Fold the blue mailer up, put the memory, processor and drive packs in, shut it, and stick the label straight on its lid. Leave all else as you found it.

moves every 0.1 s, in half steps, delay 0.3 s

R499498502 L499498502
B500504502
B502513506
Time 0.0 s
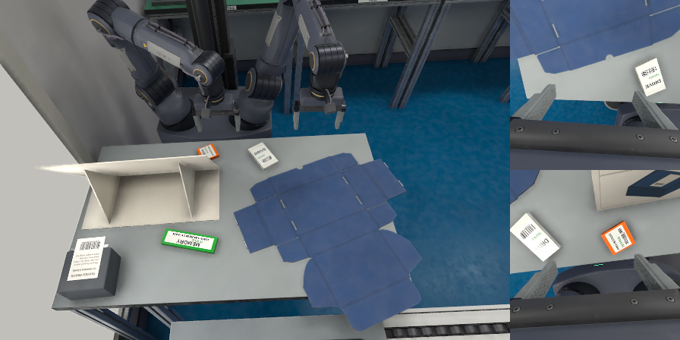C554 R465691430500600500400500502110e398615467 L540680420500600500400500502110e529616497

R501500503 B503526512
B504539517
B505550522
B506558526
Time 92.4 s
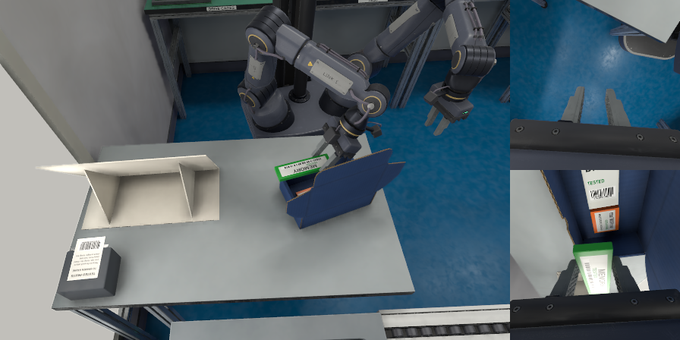C554 R545689392452586485530500404046e511617440 L625682416500600500466500594030e638620493

hold
R498498500
hold
R498504500
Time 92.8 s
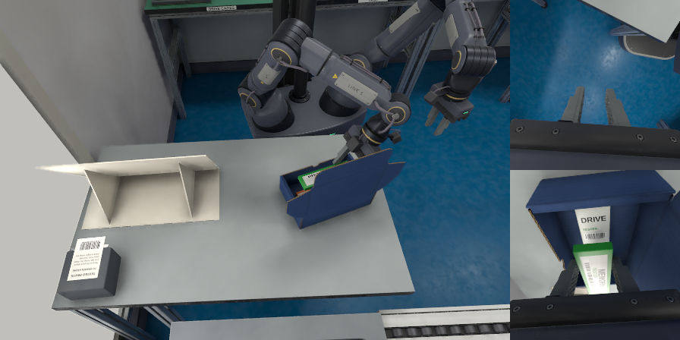C554 R556698391453586483534500406046e518620436 L625682416499600500466500594030e638620493

R498530500
R498560500
R498576500
R498572500
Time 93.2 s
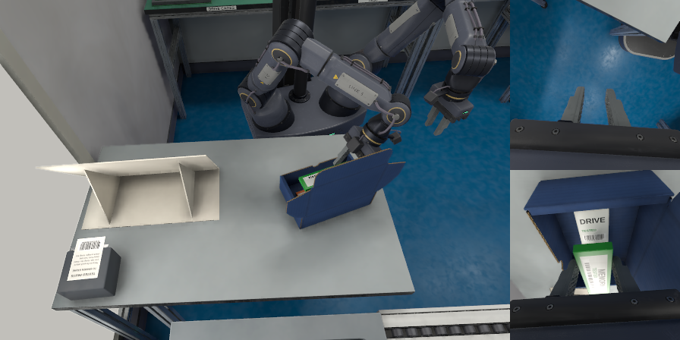C554 R556699391453587483534500406046e519621436 L625682416499600500466500594030e638620493

R498552500
R498528502500500498518
R498508502
hold
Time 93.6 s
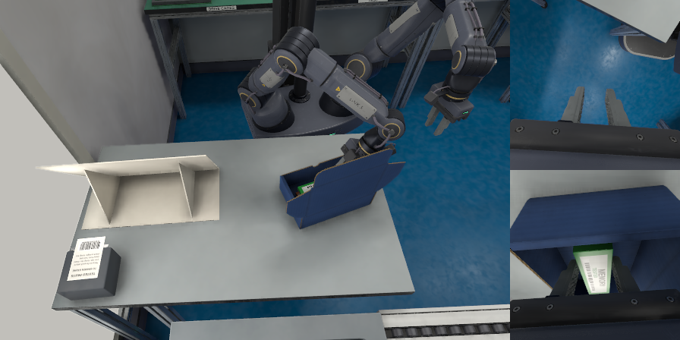C554 R556714391453586483534500406046e523625432 L625682416499600500466500594030e638620493

hold
hold
hold
R498460504
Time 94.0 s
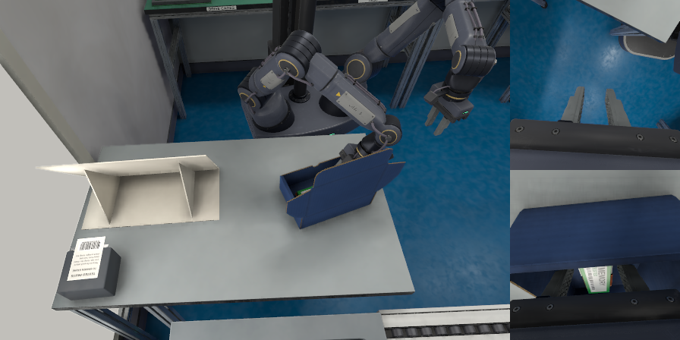C554 R556716391453587483534500406064e523625432 L625682416499600500466500594030e638620493

R495418506500500500460
R491386509498498498460
R483374506499498492460 L494496499
R469376489498498480500 L478486479498498502500
R457378469495498469460 L459472455497498506500
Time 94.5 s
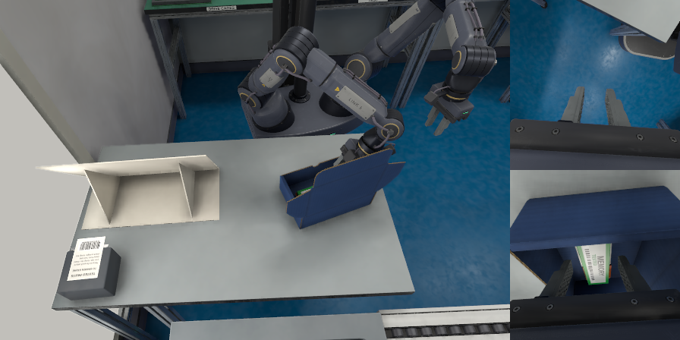C554 R555705391453587483534500406064e518621436 L625682416499600500466500594030e638620493

R450386460496496463464 L441460435497500508500
R450384458494494461500 L432454426497500510500
R452386459494494463500 L430452424495500510500
R454386457494496463500 L430452424495500511500
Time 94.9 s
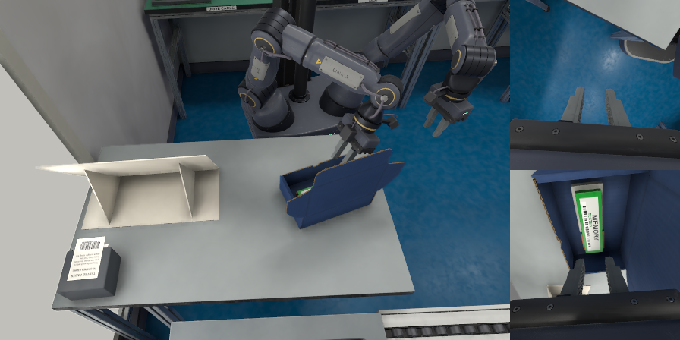C554 R549679387469593480535491407014e500613443 L619678409497600499465500594030e639622484

R460392447496496463500 L430454422495500511500
R469408434496496467500 L432462426497500510500
R494452423496498479500 L444492442497500508500
R515494421499498492500 L460520461e484524458
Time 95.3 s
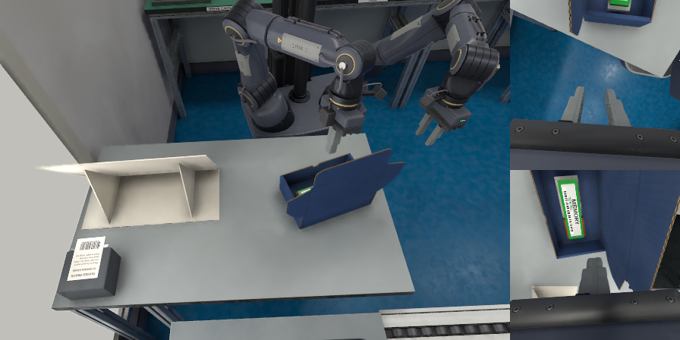C554 R539655378497597475535478409000e487612448 L605668393489599496465500594030e634627466

R520512450 L482522482
R510506481 L494508497498500502500
hold
hold
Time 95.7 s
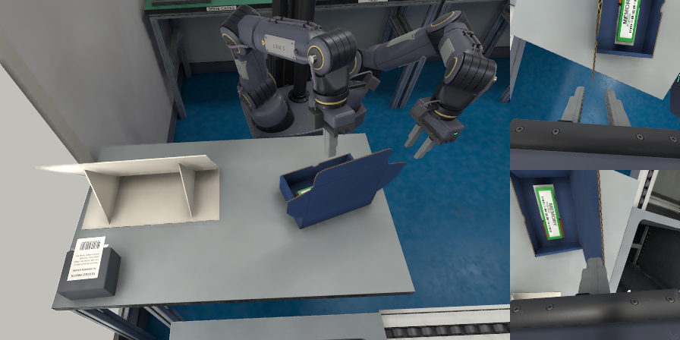C554 R539647362510596475533473410000e492616439 L594668382485599495465500594030e629632455

hold
R500500502 L500500500
hold
L498500500
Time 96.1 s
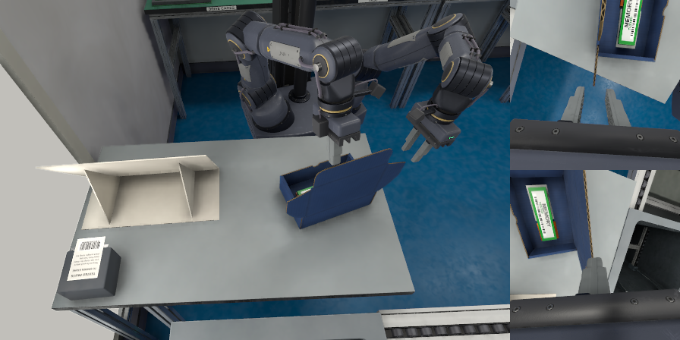C554 R539648361510596474533472410000e492616439 L594668382484599494465500594030e630632456

hold
hold
hold
R500508502500502500500
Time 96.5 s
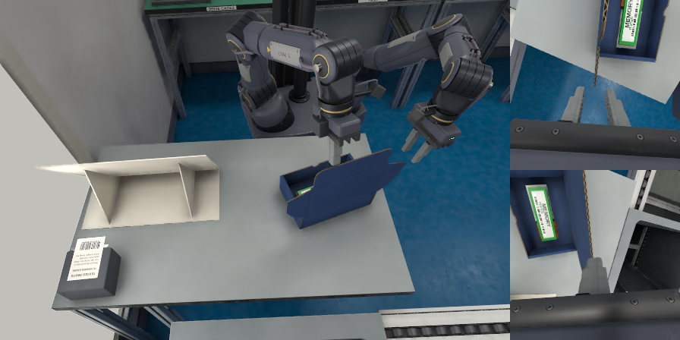C554 R539648361509596474533472410000e492616439 L594668381484599494465500594030e629632456

R500518502
R498520502
R497518508
R489516529
R482516554
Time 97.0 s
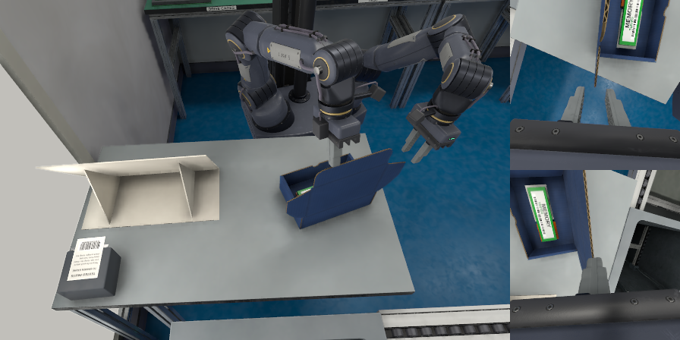C554 R539650361509596474533473410000e492615439 L594668381484599494465500594030e629632456

R479524560
R480532556
R482538550
R485544545
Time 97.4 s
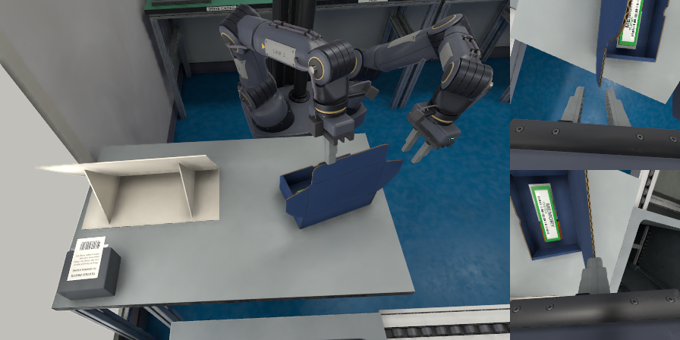C554 R537652368510596473532471410000e485612447 L594668381484599494465500594030e629632455

R488550533
R494546521
R497546510
R500548504
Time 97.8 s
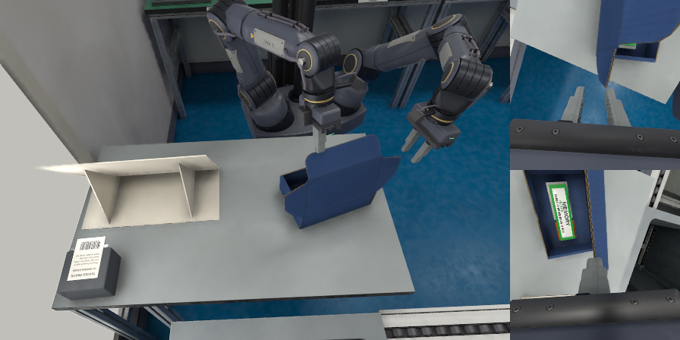C554 R533658378510596473532472410000e479611455 L594669381484599494465500594030e629632455

R503548494
R506546487
R508544479
R509542475
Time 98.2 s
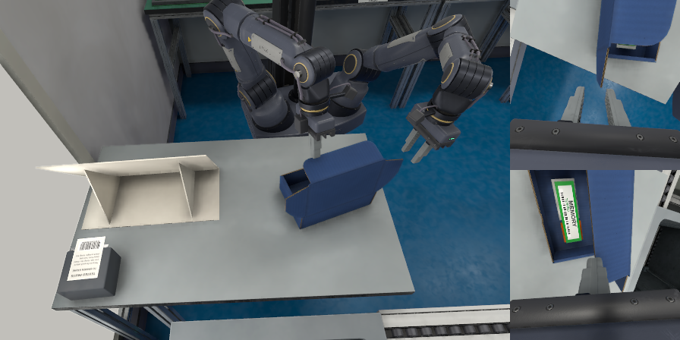C554 R533667380509596474533472410000e478611455 L594668381484599494465500594030e629632455

R511536471
R511524473
R500492500
R487454529
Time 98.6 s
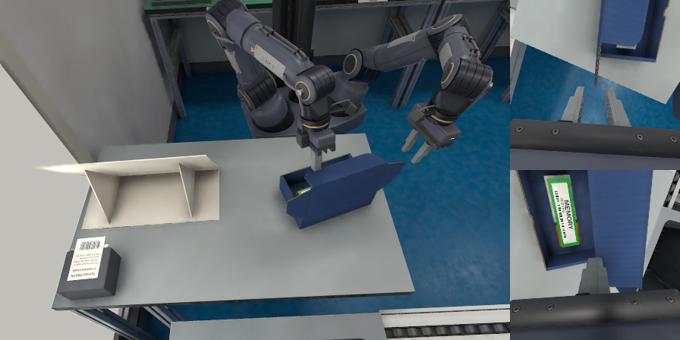C554 R534676375509596474533473410000e481612450 L594668381484599494465500594030e629632455

R477426526
R472422499500500500530
R465430474506500499500
R458442459510500497500
